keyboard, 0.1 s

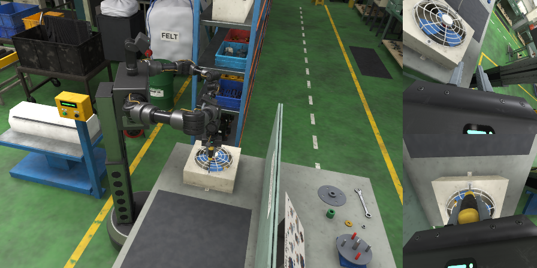R 98 1100 1289, 0 100 0, -100 0 4, 29. L 66 1083 1702, -30 54 -79, -90 -43 4, 30. Base. Camera 1363, 2 60 80, 100 -4 0

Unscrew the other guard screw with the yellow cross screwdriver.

R> e12 x29
